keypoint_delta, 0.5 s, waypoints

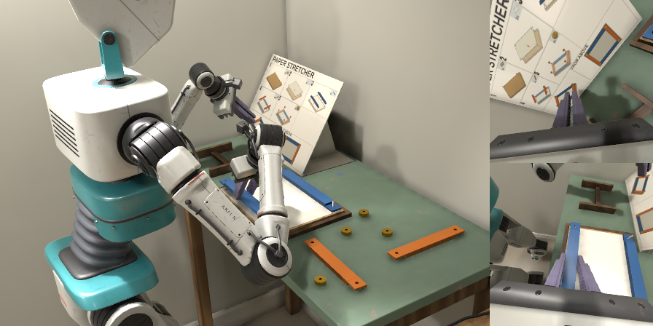R -51 714 1322, -28 81 51, 88 0 47, 29. L -26 650 1703, 51 72 47, -13 61 -78, 6. Base. Camera 771, -3 43 90, 100 7 0

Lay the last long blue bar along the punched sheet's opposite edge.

R499517499508499505490499495 L500500500499503497501497504 B500500500
